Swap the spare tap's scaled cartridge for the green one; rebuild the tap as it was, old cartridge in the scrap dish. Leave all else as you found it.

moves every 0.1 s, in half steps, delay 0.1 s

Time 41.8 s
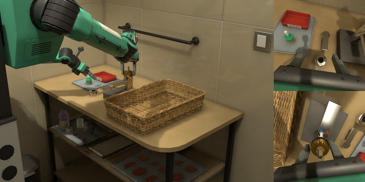C522 R491660714500600500409500541057e487599621 L435668727552571548568500427076e313627694

R499498498500604500500e487506506
R500498496502606499500
R501498494501604497500
R501498497500604500500
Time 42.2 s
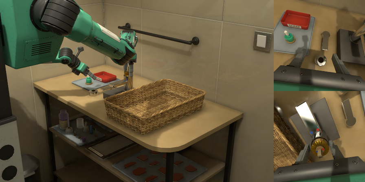C522 R491660714500600500475500597057e483602621 L435668727552571548568500427076e313627694

R499498498500604500500
R498498497502604499500e486508504
R500498496501604497500
R502498496501604497500
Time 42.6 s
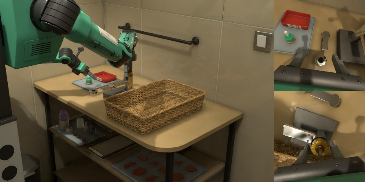C522 R491660714500600500551500586057e480605621 L435667727552571548568500427076e313627694

R499498498500604500500
R498498497500596500500e485504507
R498498497502560499500
R501498497502522499500
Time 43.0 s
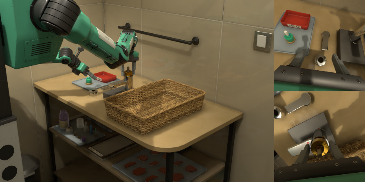C522 R491660714500600500592500540057e477606622 L435668727552571548568500427076e313627694

hold
R501496497500500500500
R500498496500500500460
R500498496500500500460
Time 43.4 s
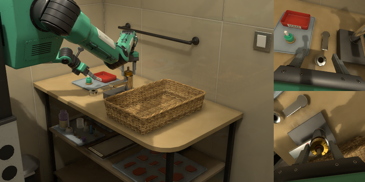C522 R491660714500600500593500536048e477607621 L435668727552571548568500427076e313627694

R500498496500500500460
R498498497500500500490
R498498497500492500490
R498498497500454500490
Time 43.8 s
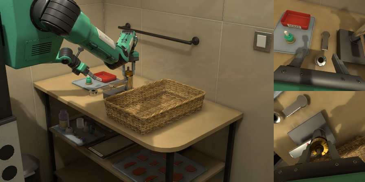C522 R491660714500600500593500536046e477607621 L435668727552571548568500427076e313627694

R500498496500414500500
R500498496500394500500
R498498497498390501500e517478501
R497498495498392501500
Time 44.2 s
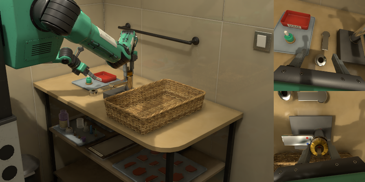C522 R491660714500600500554500584046e479605621 L435668727552571548568500427076e313627694

R497498495498392501500
R497498495498392501500
R497498492498390501500
R497498492498390501500
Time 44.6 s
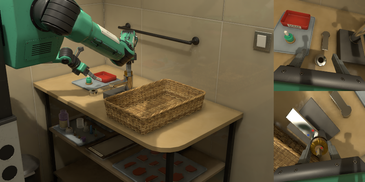C522 R491660715500600501477499597046e483603621 L435668727552571548568500427076e313627694

R497498492498390501500e513478506
R497498492498392501500
R498498489498392501500
R498498489497392499500
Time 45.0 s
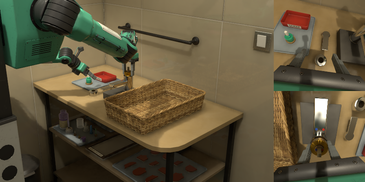C522 R491660715500600501413499549046e486599621 L435668727552571548568500427076e313627694

R498498489497390499500
R500498488497390499500
R501498490497390499500
R501498490497390499500e507480507
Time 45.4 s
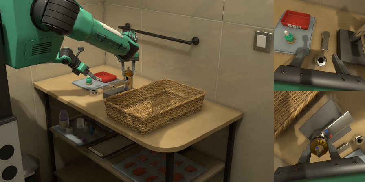C522 R491660715500600501405500470046e488597621 L435668727552571548568500427076e313627694

R503498489497392499500e507478507
R503498489497392499500
R504498491497392499500
R504498491499392498500
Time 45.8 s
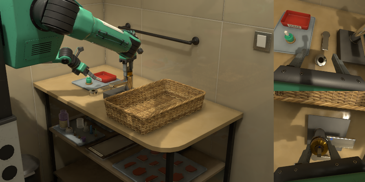C522 R490660715499600501465500406046e491593621 L435668727552571548568500427076e313627694

R504498491499390498500
R505498492499392498500
R505498492499392498500
R505498492499392498500e504482507
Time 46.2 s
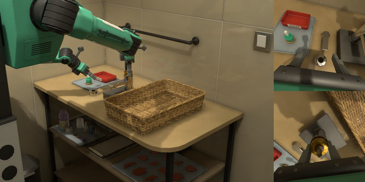C522 R490660715499600501535501406046e491592621 L435668727552571548568500427076e313627694

R505498492499390498500
R506498494499392498500
R504498495500398500500
R504498495500436500500
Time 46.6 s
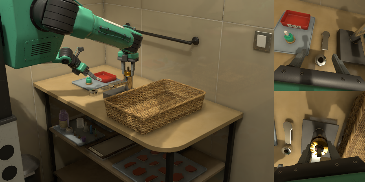C522 R490660714500600500592500461046e493589622 L435668727552571548568500427076e313627694

hold
hold
hold
R502498496499498498511
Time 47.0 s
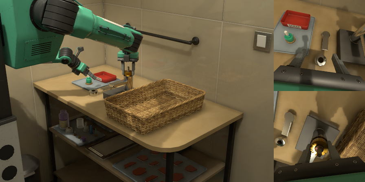C522 R490660714500600500598500478046e493589622 L435668727552571548568500427076e313627694

hold
R500498496500500500500
R500498496
R500498496500524500500
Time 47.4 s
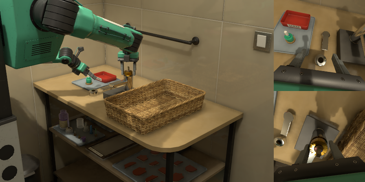C522 R491660714500600500598500479057e493589622 L435668727552571548568500427076e314627694

R501498497502568499500
R499498498502598499500e492504503
R500498496500606500500
R500498496500606500500
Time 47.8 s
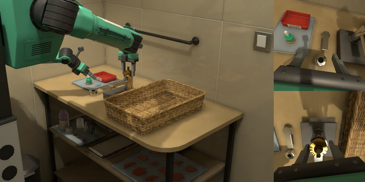C522 R491660714500600500566500425057e492590622 L435667727552571548568500427076e313627694

R498498497500608500500
R499498498501608497500
R501500497501608497500e490506504
R500498496500606500500
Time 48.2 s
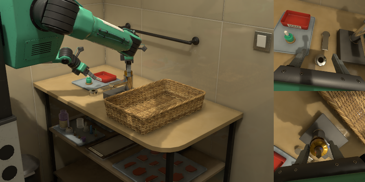C522 R491660714500600500500500400057e491592622 L435668727552571548568500427076e313627694

R502498496500606500500
R498498497500606500500
R498498497501608497500
R500498496501608497500
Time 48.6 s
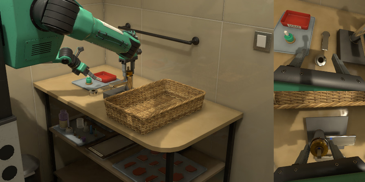C522 R491660714500600500421500438057e489595621 L435668727552571548568500427076e313627694

R501498497500606500500e492504505
R501498497500608500500
R501498497500608500500
R498498497502606499500
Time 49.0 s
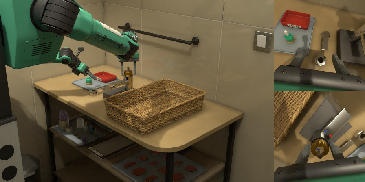C522 R491660714500600500400500505057e488597621 L435668727552571548568500427076e313627694

R498498497502606499500
R499496498500608500500
R500498496500608500500e485504507
R500498496499608498500
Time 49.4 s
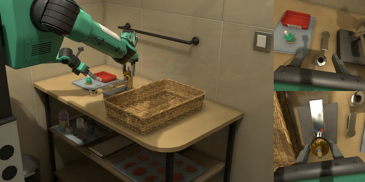C522 R491660714499600500435500576057e485600621 L435667727552571548568500427076e313627694

R501498497501606497500
R499498498502606499500
R500498496502608499500
R500498496500606500500e487508506
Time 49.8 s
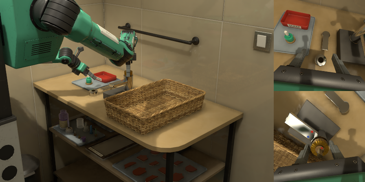C522 R491660714500600500510500599057e482603621 L435668727552571548568500427076e313627694

R500498496500606500500
R501498497502608499500
R499498498502608499500
R498498497499582498500
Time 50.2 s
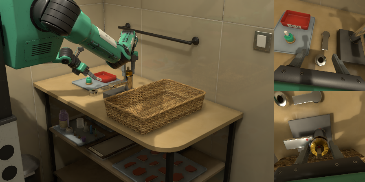C522 R491660714500600500579500561057e479606621 L435668727552571548568500427076e313627694

R498498497499540498500
R501498497
hold
R501496497500500500460
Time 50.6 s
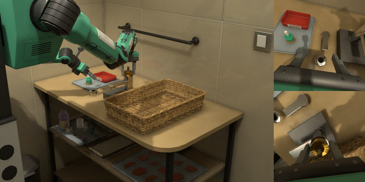C522 R491660714500600500593500537057e477607622 L435668727552571548568500427076e313627694

R501496497501500502460
R500498496501500502460
R500498496500500500490
R500498496500492500490e507490503
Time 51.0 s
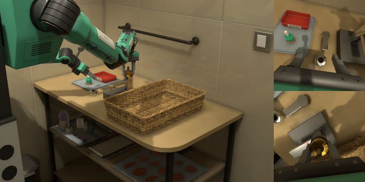C522 R491660714500600500593500537046e477607622 L435668727552571548568500427076e313627694

R500498496500454500490
R500498496500414500500
R500498496501396502500
R500500496501392502500
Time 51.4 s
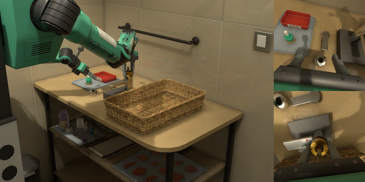C522 R491660714500600500569500573046e479605621 L435668727552571548568500427076e313627694

R498500494500392500500
R498500494498392501500e517478504
R498500494498392501500
R497500492498392501500
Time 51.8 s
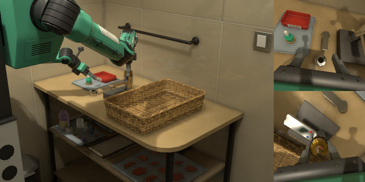C522 R491660715500600500495500600046e483603621 L435668727552571548568500427076e313627694

R497500492498392501500
R497500492498392501500
R499500491498392501500
R499500491498392501500
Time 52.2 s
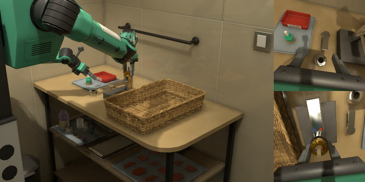C522 R491660715500600501424500565046e485600621 L435668727552571548568500427076e313627694

R499500491498390501500e510480505
R499500491497392499500e509478506
R501500490497392499500
R501500490497392499500
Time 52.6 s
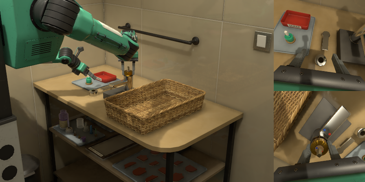C522 R491660715500600501401500489046e488597621 L435668727552571548568500427076e313627694

R501500490497392499500
R503500489497392499500
R504500491498392501500
R504500491498392501500
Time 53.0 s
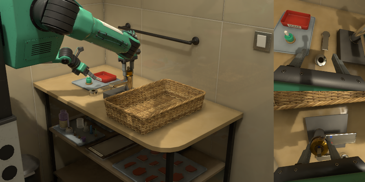C522 R490660715500600501448500415046e490594621 L435668727552571548568500427076e313627694

R504500491497392499500e504482507
R504500491497392499500e504482507
R505500492498392501500e502486506
R505500492497392499500e500486507
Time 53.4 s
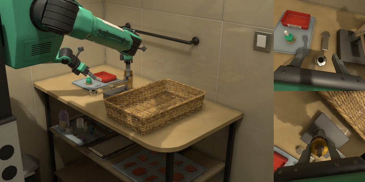C522 R490660715500600501527501404046e492591621 L435668727552571548568500427076e313627694

R505500492499392498500e500488507
R505500492499392498500e500490504
R503500493499394498500e500488507
R503500493499400498500
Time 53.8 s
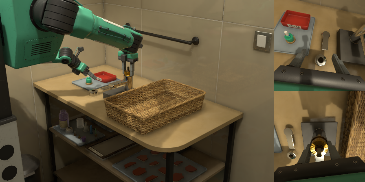C522 R490659714500600501583501445046e493589622 L435668727552571548568500427076e314627694

R503500493499438498500
R503500493499478498500
hold
hold
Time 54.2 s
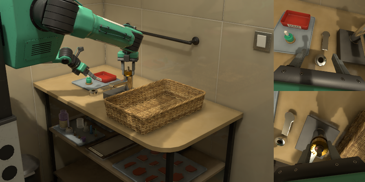C522 R490659714500600501598500480046e494588622 L435668727552571548568500427076e313627694

R503500493499500498511
hold
hold
R499498498
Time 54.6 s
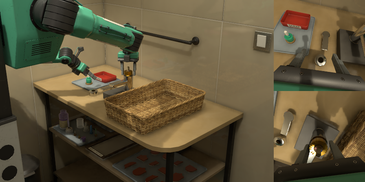C522 R491660714500600500598500480057e494588622 L435668727552571548568500427076e313627694

R499498498500508500500
R499498498500540500500
R501498497500574500500
R500498496502590499500
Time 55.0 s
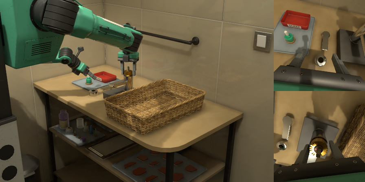C522 R491660714500600500592500460057e493589622 L435668727552571548568500427076e313627694

R500498496502594499500
R498498497500594500500
R498498497500594500500e491504508
R498498497500594500500
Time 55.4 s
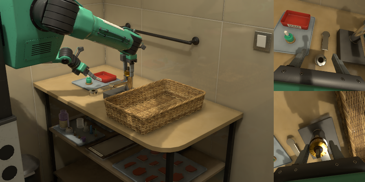C522 R491660714500600500536500407057e492591622 L435668727552571548568500427076e313627694

R501498497502594499500
R501500497502592499500
R500500496500594500500
R500498496499594498500e488502507
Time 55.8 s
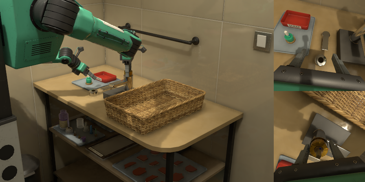C522 R491660714500600500475500403057e491593621 L435667727552571548568500427076e313627694

R498498497499588498500
R501498497500554500500
hold
R500498496500502500500
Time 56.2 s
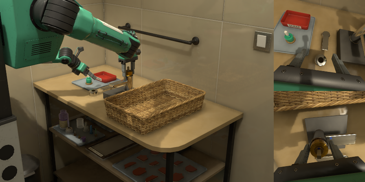C522 R491660714500600500431500428057e490594621 L435668727552571548568500427076e313627694

R500498496500500500460
R501498497500500500460
R501498497500500500460
hold
hold
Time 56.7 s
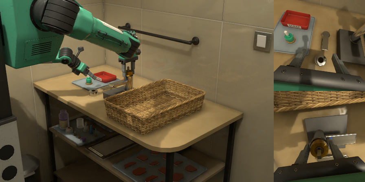C522 R491660714500600499431500428057e489594622 L435668727552571548568500427076e313627694

hold
R500496496500500500490
R500498496500500500490
R500498496500494500490
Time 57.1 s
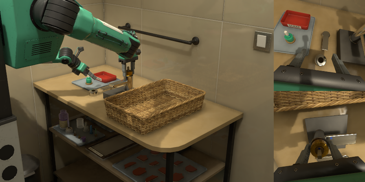C522 R491660714500600499431500428053e490594622 L435668727552571548568500427076e313627694

R498498497500462500500
R498498497501428502500
R498498494501410502500
R498496494500404500500
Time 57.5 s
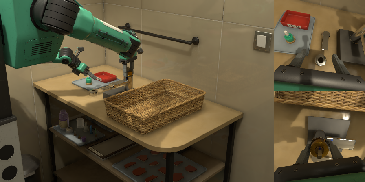C522 R491660714500600500453500412054e490594621 L435668727552571548568500427076e313627694

R498496494498406501500
R498496494498402501500e503484508
R500496493498404501500
R500498493498406501500
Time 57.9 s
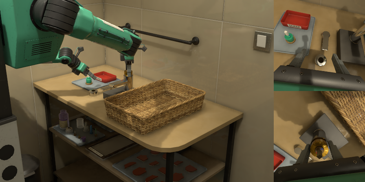C522 R491660715500600500523500403054e492592622 L435668727552571548568500427076e313627694

R502498492500406500500
R503496493500406500500
R504496495499404498500
R504496495499412498500e498484508
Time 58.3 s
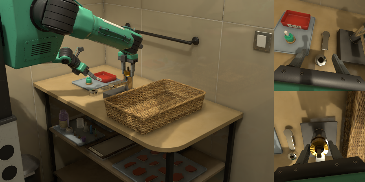C522 R490660714499600500581501442053e493590622 L435668727552571548568500427076e313627694

R504492495500444500500
R502488496
R502490496500498500490
R502490496500500500490
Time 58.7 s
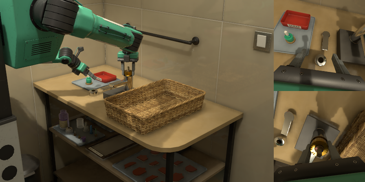C522 R490660714500600500598500480047e493588622 L435668727552571548568500427076e313627694

R502490496502500499490
hold
hold
hold
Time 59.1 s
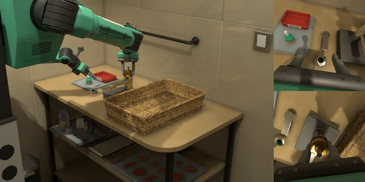C522 R490660714500600500598500480046e494588622 L435668727552571548568500427076e313627694

R502490496500500500511
hold
hold
hold
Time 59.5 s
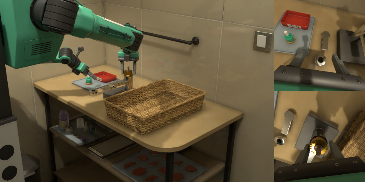C522 R491659714500600500598500480057e494588622 L435667727552571548568500427076e313627694

R500498500502524499500
R499498498502566499500
R500498496500594500500
R500500496500602500500
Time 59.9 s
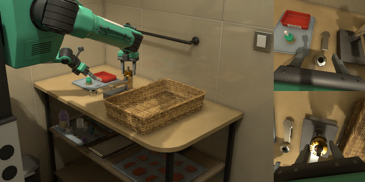C522 R491659714500600500586500450057e493589622 L435668727552571548568500427076e313627694

R500500496499604498500e490506506
R498500497499604498500
R499498498502602499500
R498498497502602499500
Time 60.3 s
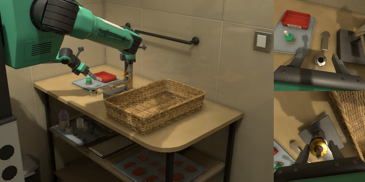C522 R491659714500600500517500401057e492592622 L435668727552571548568500427076e313627694

R500498496500604500500
R500500496500606500500e489506505
R501500497499604498500
R501500497501604497500
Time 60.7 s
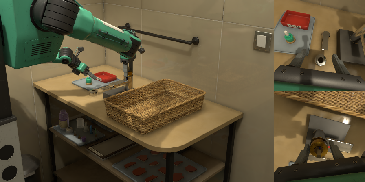C522 R491660714500600500450500413057e491593621 L435667727552571548568500427076e313627694

R498500497502602499500
R500500496500602500500
R500498496500604500500e489506505
R500500496502604499500
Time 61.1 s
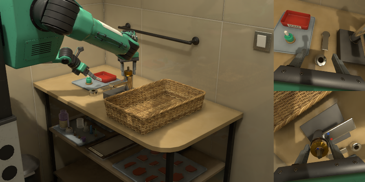C522 R491660714500600500403500474057e489596621 L435668727552571548568500427076e313627694

R501498497502580499500
R499498498500540500500
hold
hold
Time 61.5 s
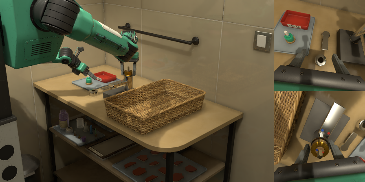C522 R491660714500600500402500520057e487598621 L435668727552571548568500427076e313627694

R500498496500500500460
R500498496500500500460
R500498496500498500460
R502496496500498500490
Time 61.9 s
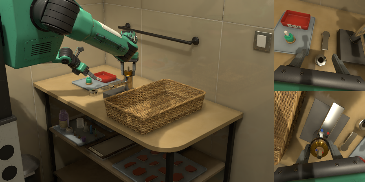C522 R491660714500600500402500521053e487598621 L435668727552571548568500427076e313627694

R502498496500492500490
R502498496500454500490
R501498494500414500500
R501496497500398500500
